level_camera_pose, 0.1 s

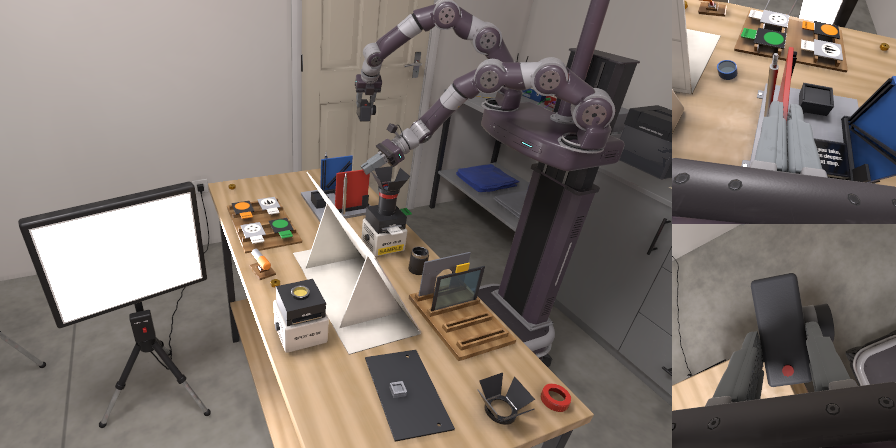R 137 551 1807, -5 91 42, 99 0 12, 41. L 127 648 1402, -81 49 -33, -38 0 93, 5. Base. Camera 810, 2 53 85, 100 -4 0
R534638702495591542599500512041 L532662601419549467462500593005 B500500500

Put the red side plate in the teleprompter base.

R534638702495591542599499512031 L532665601419549467462501593000
